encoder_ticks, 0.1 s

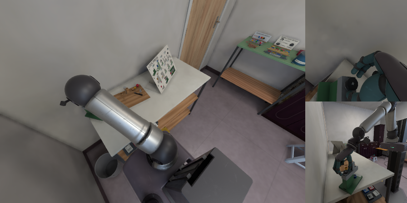R joints -24 55 -14 74 20 16 -7, 710 189 123, 0 0 -100, 99 16 0, 36, tips 14 20 125, 23 71 126, 6 71 125, -10 40 66, -21 39 59. Torso joints 728. Base. Camera 0 107 805, 46 -39 -80, -65 -76 0
1774,2676,1892,2887,2270,2228,1973,36,14,20,125,23,71,126,6,71,125,-10,40,66,-21,39,59,728,0,0,2048

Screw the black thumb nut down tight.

1778,2675,1897,2887,2270,2226,1969,35,15,22,125,24,71,126,6,71,125,-10,40,66,-21,39,59,728,0,0,2048
